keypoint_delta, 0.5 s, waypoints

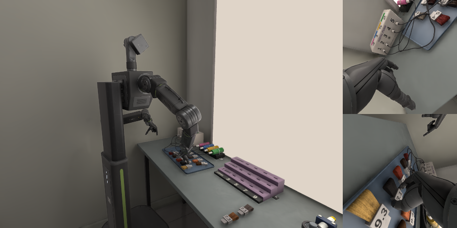R 97 557 1111, 34 93 15, -39 -1 92, 15, tips 13 20 104, 14 58 105, 5 37 53, -8 35 48, -18 34 44. L -176 453 1422, -29 94 18, -89 -20 -41, 61, tips 12 10 103, 12 -90 104, 6 -37 63, -9 -34 55, -18 -33 49. Base. Camera 574, 0 19 98, 100 2 0

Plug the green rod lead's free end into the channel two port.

R499501501503499494500499502t500497500i500503500m500500501r500499500l500499500 L500500500504501501496499497t500500500i500500500m500500500r500500500l501500499 B500499500
